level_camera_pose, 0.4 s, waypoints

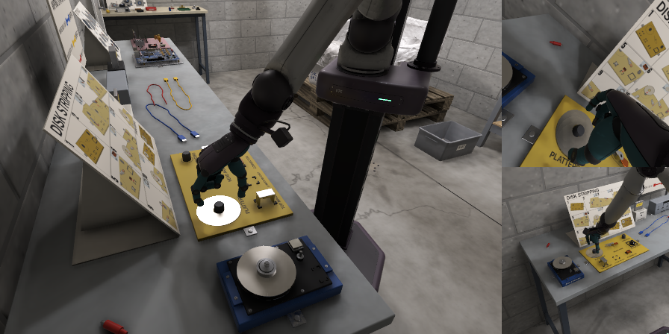R -56 400 473, 0 100 0, -93 0 -37, 49, tips 16 2 124, 15 89 122, 6 44 75, -10 40 66, -21 39 59. Base. Camera 451, 1 56 83, 100 -2 0
R486600368500600500407500463049t500500500i500500500m500500500r500500500l500500500 B500500500

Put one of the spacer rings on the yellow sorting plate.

R502593337500600500407500463029t499514485i501486485r500500499
